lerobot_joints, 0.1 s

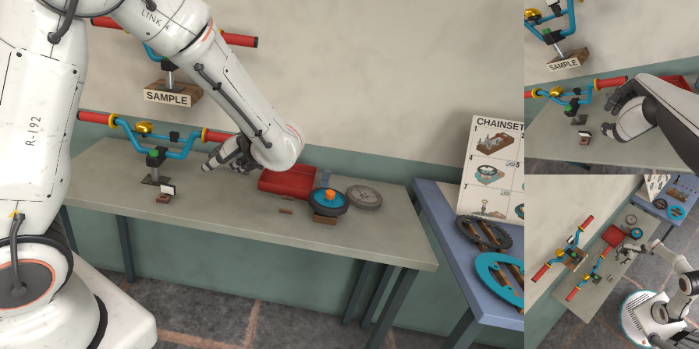R joints 20 14 122 53 70 -84, 547 82 955, -20 72 -66, 97 24 -3, 29, tips 21 39 177, 34 90 178, 9 90 178, -14 57 94, -30 55 85. Torso joints 463. Base. Camera -29 -403 1377, 74 42 -52, 54 -83 10
{"j1.pos": 20.1, "j2.pos": 14.1, "j3.pos": 122.3, "j4.pos": 52.9, "j5.pos": 70.4, "j6.pos": -84.5, "grip.pos": 21, "thumb_x.pos": 21.3, "thumb_y.pos": 39.5, "thumb_z.pos": 177.1, "index_x.pos": 33.6, "index_y.pos": 89.9, "index_z.pos": 178.5, "middle_x.pos": 8.9, "middle_y.pos": 89.9, "middle_z.pos": 178.2, "ring_x.pos": -13.9, "ring_y.pos": 57.2, "ring_z.pos": 93.7, "little_x.pos": -30.0, "little_y.pos": 55.4, "little_z.pos": 84.6, "t1.pos": 462.8, "forward.pos": 0.0, "left.pos": 0.0, "turn_left.pos": 0.0}

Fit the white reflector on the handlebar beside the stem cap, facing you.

{"j1.pos": 15.7, "j2.pos": 11.6, "j3.pos": 127.0, "j4.pos": 57.3, "j5.pos": 63.4, "j6.pos": -86.3, "grip.pos": 16, "thumb_x.pos": 21.8, "thumb_y.pos": 42.8, "thumb_z.pos": 176.0, "index_x.pos": 33.6, "index_y.pos": 86.6, "index_z.pos": 177.0, "middle_x.pos": 8.9, "middle_y.pos": 87.0, "middle_z.pos": 176.8, "ring_x.pos": -13.9, "ring_y.pos": 57.2, "ring_z.pos": 92.2, "little_x.pos": -29.9, "little_y.pos": 55.4, "little_z.pos": 83.1, "t1.pos": 462.8, "forward.pos": 0.0, "left.pos": 0.0, "turn_left.pos": 0.0}
